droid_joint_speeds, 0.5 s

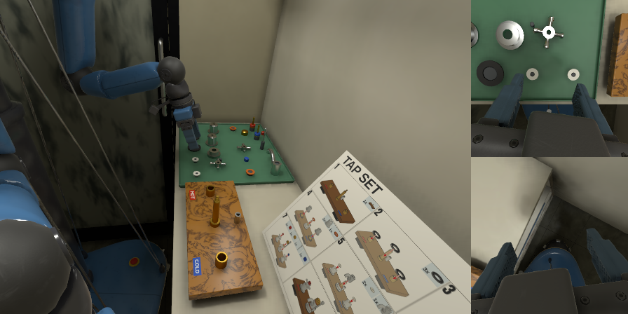R joints 43 -5 121 0 -102 0, 344 -463 133, 18 -16 -97, -68 -73 0, 94. L joints -14 -20 131 -4 -94 14, 358 165 117, 30 1 -95, 1 -100 0, 66. Torso joints 792. Base. Camera 433 -507 511, 8 83 -56, 99 -2 11

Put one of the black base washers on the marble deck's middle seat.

[0.00, 0.00, 0.00, 0.00, 0.00, 0.00, 0.00, 0.33, -0.22, 0.01, 0.03, 0.40, -0.15, 0.30, 0.000, 0.000, 0.000, 0.000]
